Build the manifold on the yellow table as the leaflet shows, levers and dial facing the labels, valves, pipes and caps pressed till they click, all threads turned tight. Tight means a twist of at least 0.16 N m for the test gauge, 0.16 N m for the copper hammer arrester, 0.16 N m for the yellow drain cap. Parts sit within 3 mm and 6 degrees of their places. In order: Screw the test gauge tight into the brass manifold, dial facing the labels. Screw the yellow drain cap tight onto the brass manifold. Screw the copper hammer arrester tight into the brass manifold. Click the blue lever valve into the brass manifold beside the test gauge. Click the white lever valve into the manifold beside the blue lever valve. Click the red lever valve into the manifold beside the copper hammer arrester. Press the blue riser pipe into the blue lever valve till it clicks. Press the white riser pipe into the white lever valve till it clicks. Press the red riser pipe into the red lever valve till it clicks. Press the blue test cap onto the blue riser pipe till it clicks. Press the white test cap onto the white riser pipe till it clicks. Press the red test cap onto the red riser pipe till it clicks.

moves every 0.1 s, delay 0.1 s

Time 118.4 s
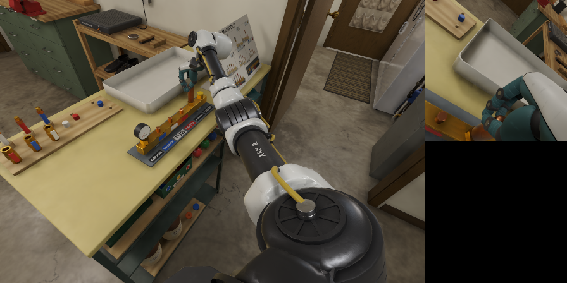C547 R482612435495600503417495555000t525543621i528551624m506561623r490540560l479540554e520577345 E450544

Rt495526486i491485493l500500498
R507498501t495526486i491484493m499486494r499501498l500501498
R507498501500501499500t495526486i490483493
Ri493481491r500501499
Ri496480491m499485494r500501499l500501499
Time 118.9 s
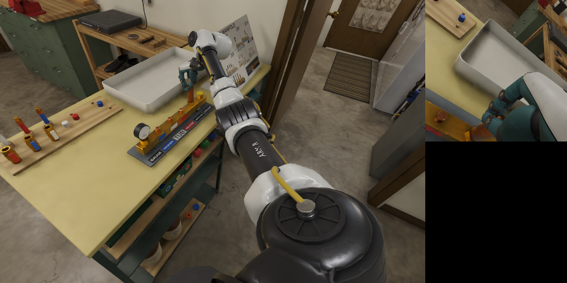C547 R482612435495600503417495555000t526545621i525553626m507561624r490541557l479541552e520577345 E450544

R506498500t496523488i493482492m499486494
R504498498t493508496i497494497m499495498r500499502l500500501
R503498496t490487502i501514500m499507500r500499504l501498506
R502498495t490476503i501517499m500512501r500499508l501498505
R501498495t489473503i501517499m500512501l500499503
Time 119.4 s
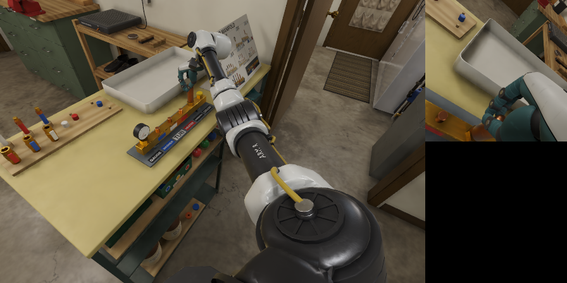C547 R481612434496600503417495555005t524542621i524559626m506565624r490541560l479540555e520578344 E450544

Rt490477502i500510500m500507501r500500504l500500502
Rt497492500m500502500r500500502
R499497498t500501500l500500502
Rl500500502
R502498499t501503500
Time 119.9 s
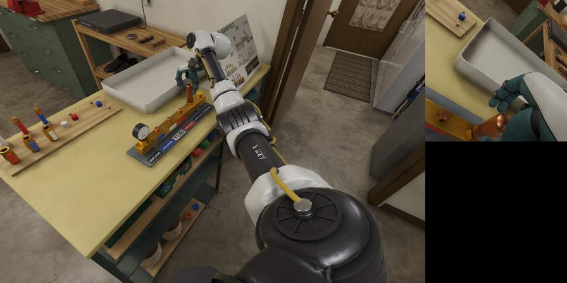C547 R481612433496600503417495556040t514518624i524573625m507574625r490540566l478539558e520579343 E450544

R503498500
R504498501
R503498501
R503498501
R503497500
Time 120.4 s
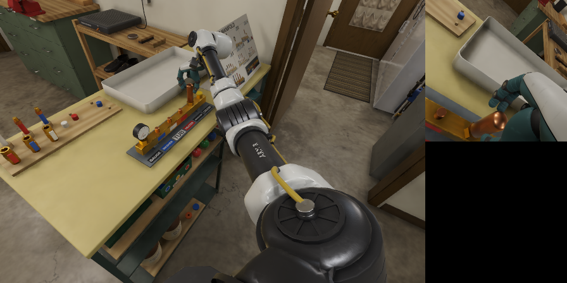C547 R482612435496600502417496556038t514520624i524573625m507574625r490540566l478540559e520577344 E450544

hold
hold
hold
Rt501504500i500495500m500496500
R500498498
Rt500504500i500495500m500496500
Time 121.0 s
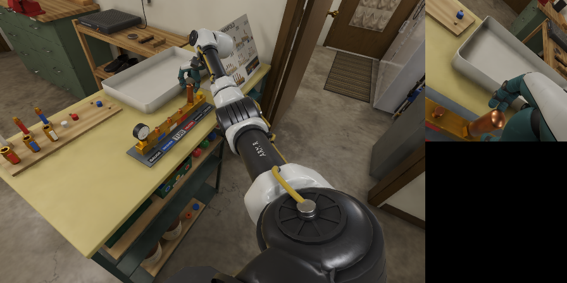C547 R483612435496600503417495556034t515522624i524570626m507572625r490540566l478540559e520576344 E450544

Rt500503500i500495500m500496500
Rt500503500i500495500m500496500
Rt500504500i500494500m500496500
Ri500494500m500496500
Rt500504500i500499499m500496500
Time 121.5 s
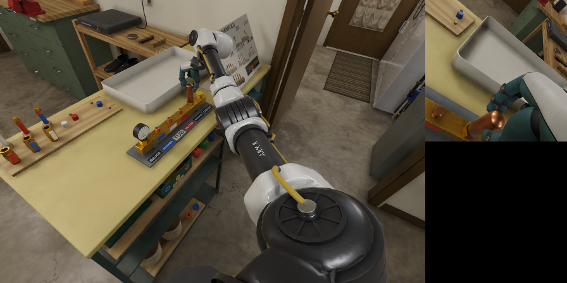C547 R483612435496600503417495556023t515527624i524564626m507565625r490540566l478540559e519576344 E450544

Rt500501500i500498499m500501500
Rt501511497i499492498m499496498r500500499
Rt502523493i498486496m499490496r500500497l500500497
Rt503526491i497485495m499488495l501500497
Rt503526490i497484494m500488495r500500497
Rt503527490i497484494r500500497l501501498
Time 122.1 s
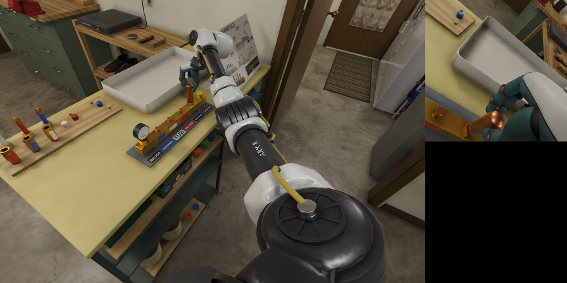C547 R483612435496600502417495556019t515529624i524562626m506563624r490540563l479540557e519576344 E450544

Rm500488495l500500498
Rr500500497l500500498
Rl500500498
Rr500501497l500501498
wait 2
Ri496484494r499501498l500501498
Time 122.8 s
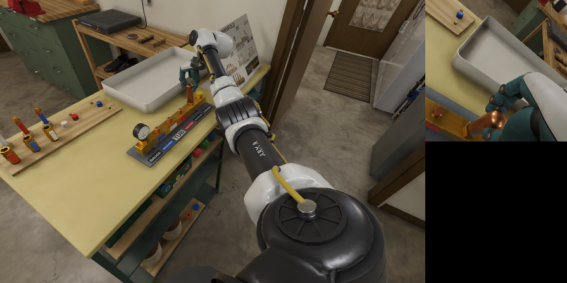C547 R483612435496600502417495556018t515529624i525562626m506563624r490541558l479541552e519576344 E450544

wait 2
R500498498500507500500i497483494r500502499
R500498497500513500500
R500498497500517500500t504529489m499487495
R500498498500517500500t506531487i496482493m499486494
R500498498501518500500t507533486i496482493m499484493
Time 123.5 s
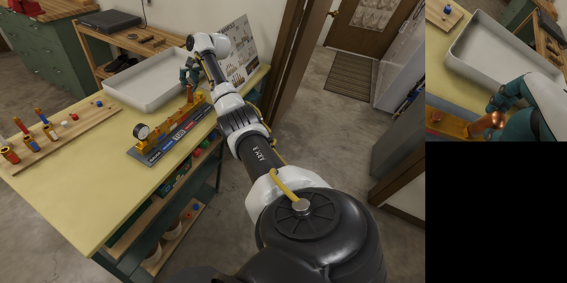C547 R483612435497600503426496567018t513529624i525561626m506564625r490543555l478542551e521581343 E450544

R501498498501518500500t509535484i496481492m500483492
R501498498500517500500
R501498499500516500500t511534485
R501497498500513500500
R501497498500509500500
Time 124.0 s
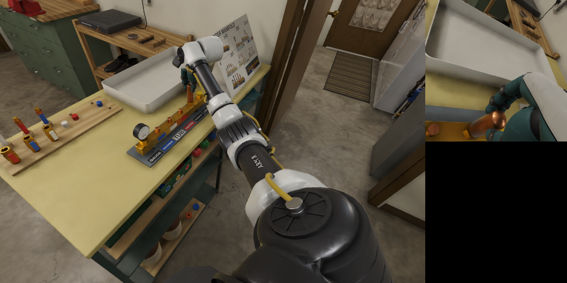C547 R483612435497600504449495586017t510530624i525560625m508564625r490543555l478542551e521587340 E450544

R501498498500507500500t513534485
R501497498500506499500
R501497498500506499500t515535484m497481491
R501498498500506500500
R501497498500507500500
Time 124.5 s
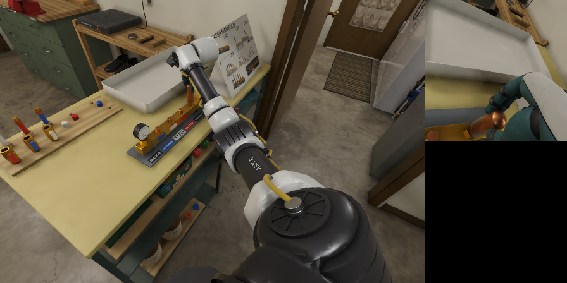C547 R483612435498600504460495592017t510530624i525560625m507564625r490543555l478542551e520589339 E450544

R501497498500507500500
R500498498500499500500t516534484i495481492m501482492
hold
hold
hold
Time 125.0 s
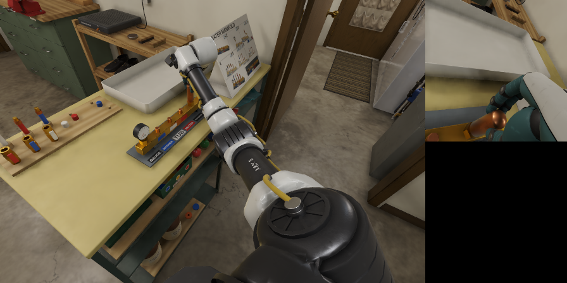C547 R483612435498600504463495593017t511530623i523561626m505564625r490543555l478542551e520589339 E450544

hold
R501497498t513528489i498483494m500485494
Rt505511497i499493498m500494498
R500497498t500499500i499501500m500501500
R500495498t499497500i499503500m500503500
R500488498t500496500i499505500m500505500
R500479498t501498500m500502500r500499502l500499501
R500475498501499500500t501493500i499508499m500506500r500498504l500499503
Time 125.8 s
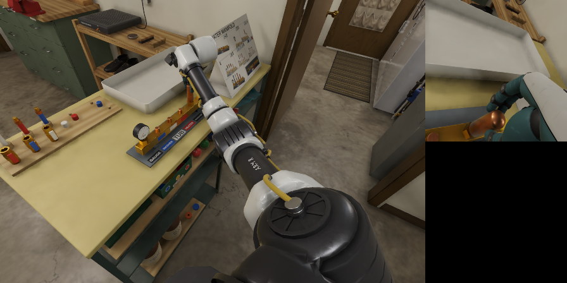C547 R483610435498600504463495593024t511527624i524565626m506568625r490543555l478542551e519589339 E450544

R501477499501497500500t502487501i500514500m500512500
R502484501500494500500t502489501i500512500m501510500r500499507l501499506
R503490502500492500500t502493500r500499505
R503494501500494500500t502498500r500499504l500500503
Rr500500502l500500502
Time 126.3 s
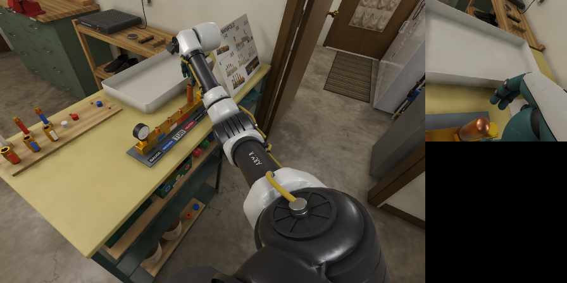C547 R483602436498600505457495590050t514515625i523580626m506579626r490541563l479540557e519584341 E450544

Rr500500502
hold
hold
Rl501499501
hold
R500499499
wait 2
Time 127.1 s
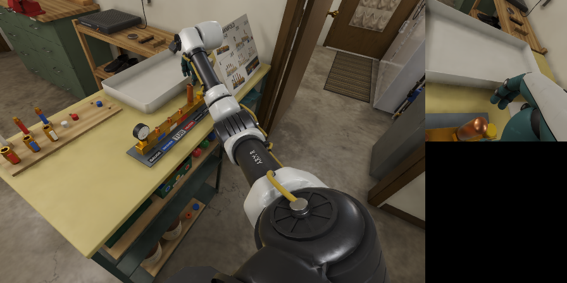C547 R484602436497600504455495589051t515514625i523580626m507580626r490540566l479539560e519583342 E450544

hold
B501502503
B503506513
B506513528
B510521544
R496497497 B513527556
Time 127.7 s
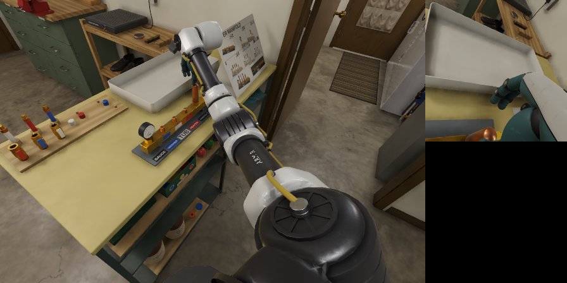C547 R483602436497600504455495589051t515514625i523580626m507580626r490540566l479539560e517583341 E450544

B515532565
B516536572
B516539576
B516539576
R505495494501500500500 B516538573
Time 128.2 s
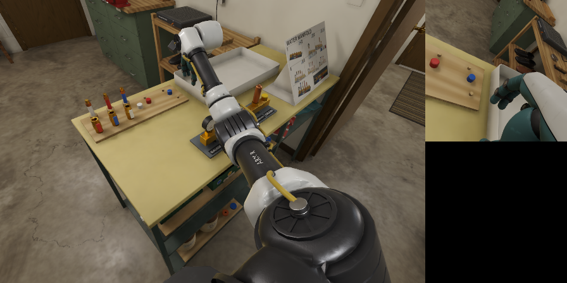C547 R484602435498600504455495589051t515514625i523580626m507580626r490540566l479539560e522584339 E450544

B515535567
B513530558
R509496493 B510523548
R510497494 B507515534
R509500496 B503506519
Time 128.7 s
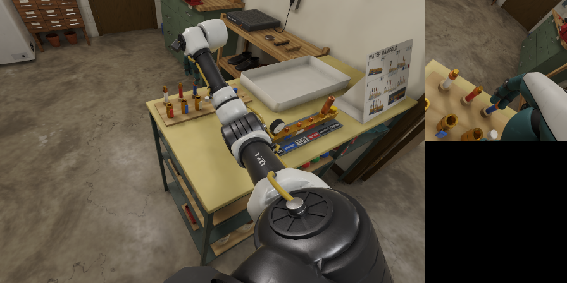C547 R488601433499600505454495589051t515514625i523580626m507580626r490540566l479539560e531585337 E450544

R508501499
R507502499
hold
R501499495
hold
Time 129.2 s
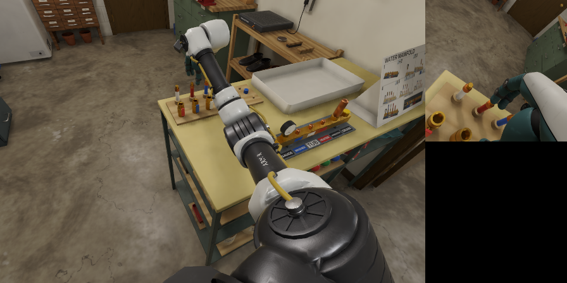C548 R489602432498600504454495589051t515514625i523580626m507580626r490540566l479539560e530585337 E450544

hold
hold
hold
hold
hold
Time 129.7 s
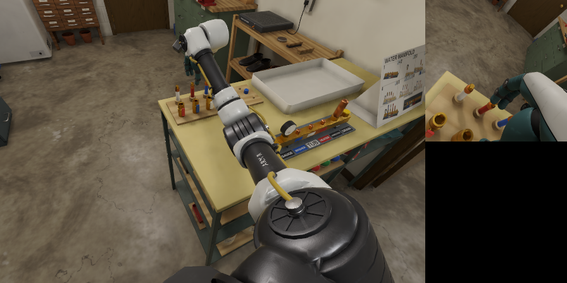C547 R488601432498600505454495589051t515514625i523580626m507580626r490540566l479539560e530586337 E450544

R505512496
R507525496
R510538496
R510540497
R508539496
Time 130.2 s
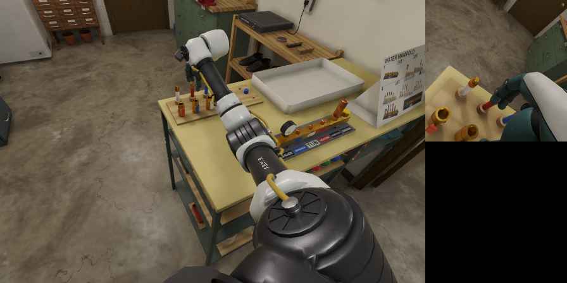C547 R490610432498600505454495589051t515514625i523580626m507580626r490540566l479539560e533589335 E450544

R506530496501501501500
R505517496
hold
hold
hold
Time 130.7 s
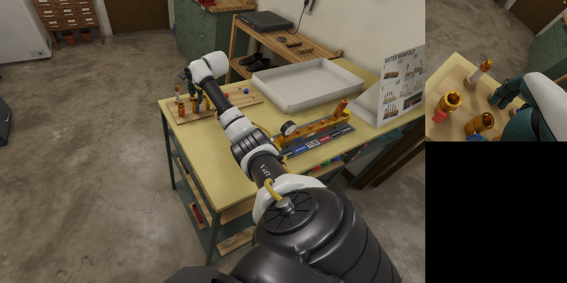C547 R491623432498600505455495589051t515514625i523580626m507580626r490540566l479539560e536594332 E450544

R505507497500503501500
R506516496500504501500
R505522495
R504521496
R503513497
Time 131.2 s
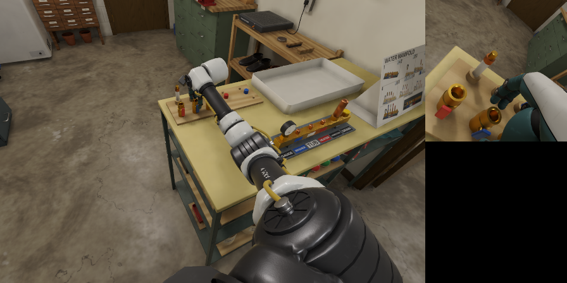C547 R491629431497600504457495590051t515514625i523580626m507580626r490540566l479539560e536596331 E450544

hold
R504499497
Rt500505500i500495500m500495500
hold
Rt500505500i500495500m500494500
Rt500504500i500494500m500494500
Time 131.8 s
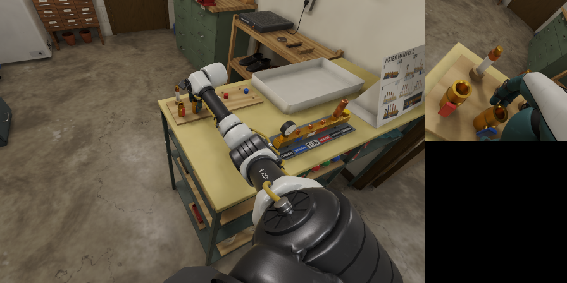C547 R491632431497600504457495590044t515517625i523577626m507576626r490540566l479539560e536597330 E450544

Rt500504500i500493500m500494500
Rt500504500i500493500m500500499
Rt500501499i500498499m500498499
Rt500506499i500496499m500496499r500500499l500500499
Rt501511498i499494499m500493499r500500497l500500497
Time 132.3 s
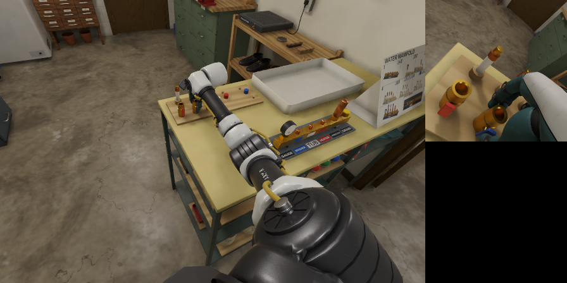C547 R491632431497600504457495590036t515520625i524571626m507572625r490540566l479539560e536597330 E450544

Ri499494499l501500497
R504497496i499494498r500500497
R504489496r500500497l501501497
R505479497501500500500
R506469497501496500500t501512498i499494499m499493498r500500497l500500498
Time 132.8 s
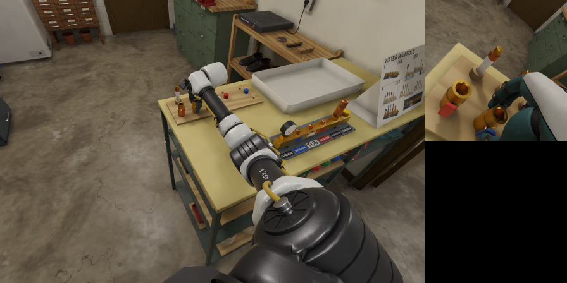C548 R491631431497600504457495590034t515521624i524570625m507571626r490540562l480539556e536597330 E450544

R508464496500490500500t501511498i500495499m500494498r500500497l500500498
R515461496500486501500m500494498l500500498
R522462495500484501500t501513497i499494499m500493498r500501498l500501498
R531465493501484501500t501514497i499493499
R535471492501484501500t501515497m500492498r499501499l500501499
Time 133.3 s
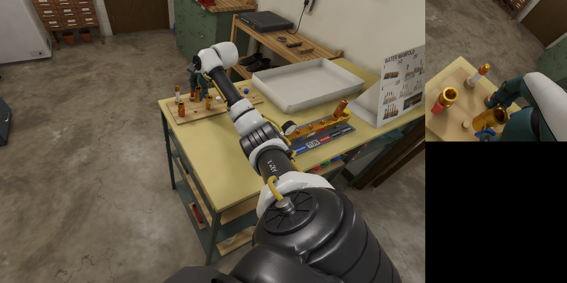C547 R495614430497600504441495580034t516521624i524569625m506570626r490540558l479540553e543589335 E450544

R536479491500486501500r499501499l500501499
R531485491500489501500m500492497
R521492493501494501500r500501499l500501499
hold
R506500495
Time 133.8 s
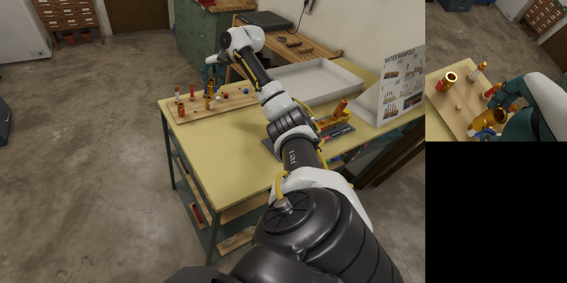C548 R507604428496600503424495565033t516522624i524569626m506570625r490542557l478542551e557579336 E450544

R505500495500501500500
hold
hold
hold
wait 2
R505501495
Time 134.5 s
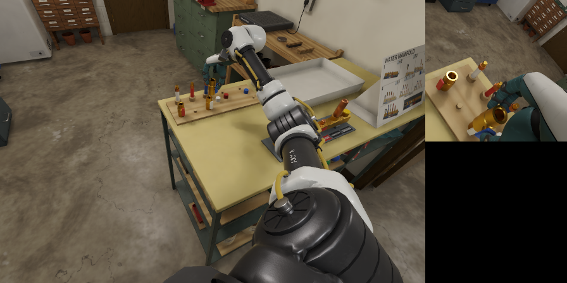C548 R508604428496600502423495564033t516522624i524569626m506570625r490542556l478542551e556579336 E450544

hold
hold
hold
B500500499
B497502491
B493504477
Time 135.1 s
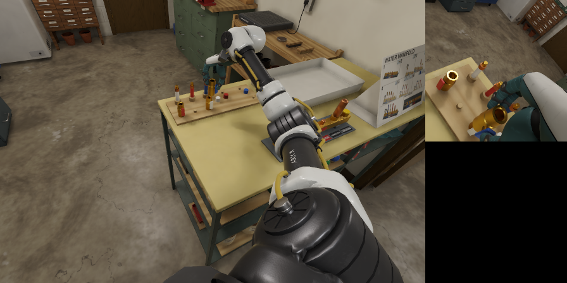C548 R507605428496600502423495564033t516522624i524569626m506570625r490542556l478542551e556579336 E450544

B487508459
B483510445
R508498494 B480512435
B478513429
B478514427
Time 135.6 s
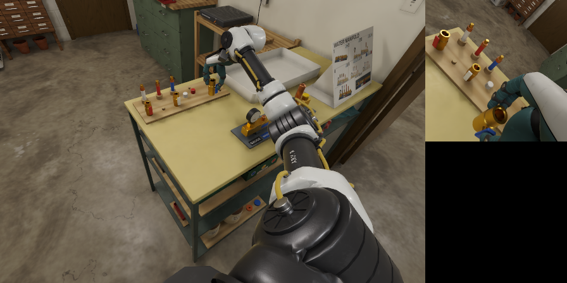C547 R507604428496600503424495564033t516522624i524569626m506570625r490542556l478542551e552579339 E450544

Rt500515497i498493498m500493498r500501499 B479514432
B482512440
B486509454
R502500497 B491505469
B496502486
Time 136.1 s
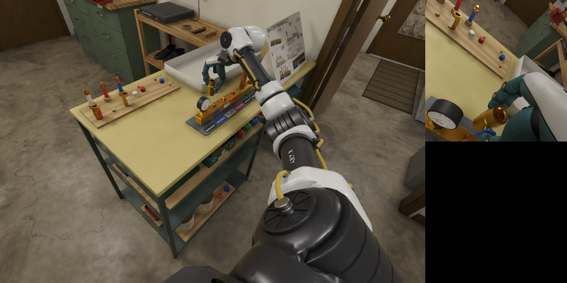C547 R507605429496600503424495564033t515522624i523569625m506570625r490543556l478542551e553579339 E450544

hold
hold
hold
hold
R504506495
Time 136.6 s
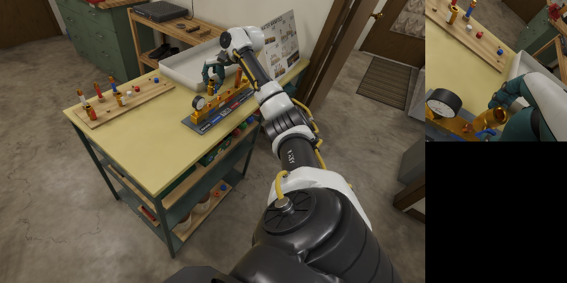C547 R507605429496600503424495564033t515522624i523569625m506570626r490543556l478542551e554579337 E450544

R502514496
R501519496
R502516497501500500500
R504513496
R504510496
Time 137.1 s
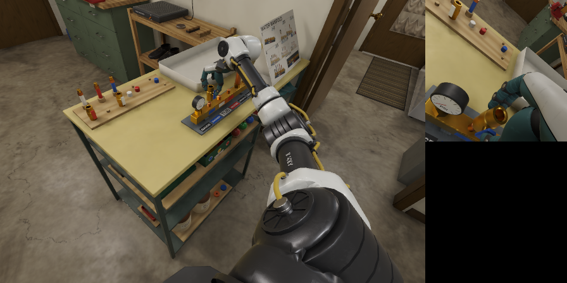C547 R506612429496600503423495564033t515522624i523569625m506570626r490543556l478542551e554582336 E450544

R504508495
R504507495
R504504496
R504501496
hold
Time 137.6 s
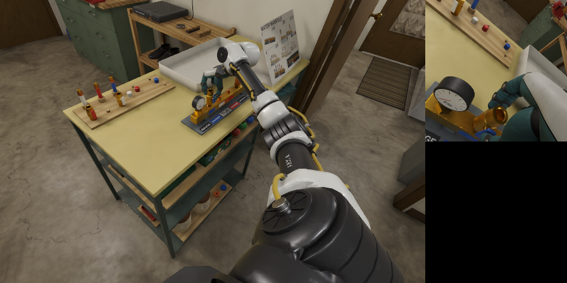C547 R506616429496600503423495564033t515522624i523569625m506570625r490543556l478542551e553583336 E450544

hold
hold
R504502496t501522494i499490497m500489496r500500501
R504504496t501526493i499488497m500487496
R504506495t501526492r500501500
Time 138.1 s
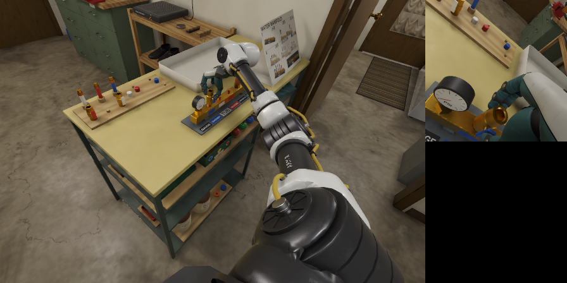C547 R506617429496600503423495564033t515522624i524568625m506570625r490543556l478542551e553583336 E450544

R505506495t502526492m500487495
R505508495
R504511496
R504512496
R504514495
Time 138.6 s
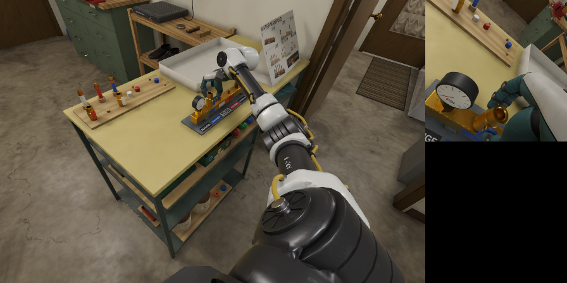C547 R506620430496600504423494564032t514523624i524568625m507571625r490543556l478542551e553585335 E450544

R505517495
R505518495
R504517494
hold
hold
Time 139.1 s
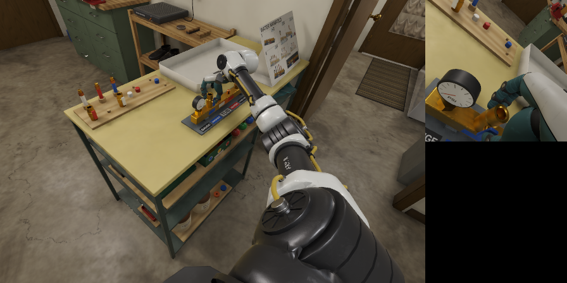C547 R506621431495600505423493564032t514523624i524568625m507571625r490543556l478542551e553585336 E450544

R505505494
R506495493
R505494493
R505494493
hold
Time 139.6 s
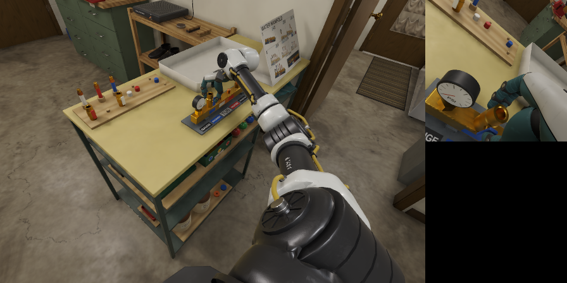C548 R506621429496600503423495564032t514524624i525569625m507572625r490543556l478542551e554585334 E450544

Rt503523493i498486496m499485495
hold
Rt502512498i499493499m500492498
Rt501500500i500501500m501500500
Rt500498500i500503500m501502500
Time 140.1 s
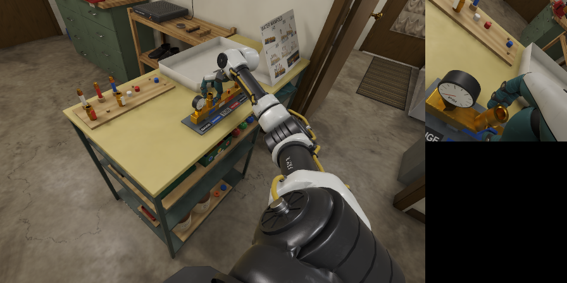C547 R506620428496600503423495564033t514524624i525569626m506573626r490543556l478542551e555585334 E450544

Rt500496500i499504500m500503500
R504491496t500490500i499510500m500507499r500499502l500499501
R504483496m500507499r500498506l501497503
R503476497501502501500t501495500i499505499m500505499r500499504l500499504
R501473498501505501500m499499500r500497504l500499503
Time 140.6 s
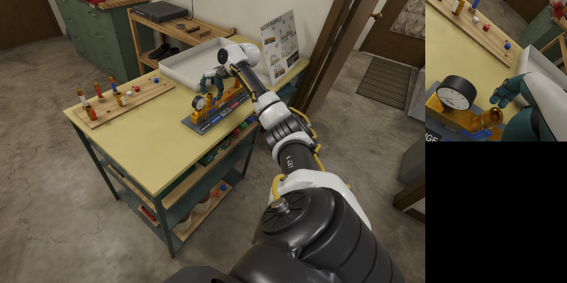C547 R506616428496600503423495564052t514514624i524580626m507582625r490542560l479540553e555583335 E450544

R491474501501510500500r500498504l500499505
R476480505501515500500r500499505
R467489507500516500500m500499500l501500504
R468496506500514500500
R477498503501510500500i500500501
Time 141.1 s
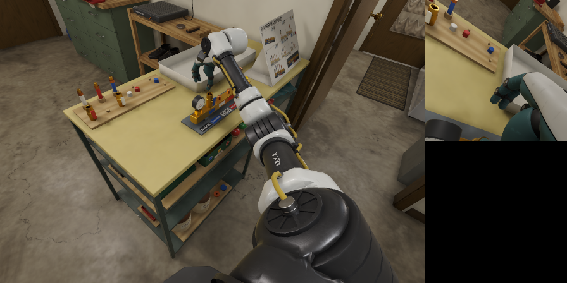C547 R496606432497600503437495578051t515514624i523580625m506580625r490540566l479539559e543584338 E450544

R491500499
hold
hold
hold
hold
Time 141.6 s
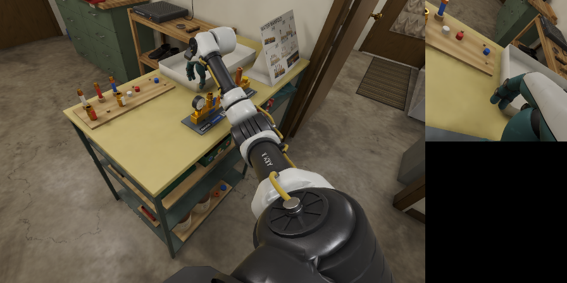C547 R491606433497600504442495581051t515514624i523580626m506580625r490540566l479539560e534585338 E450544

B505500506
B514501516
B524502528
R499502499500501500500 B532502537
B538503544
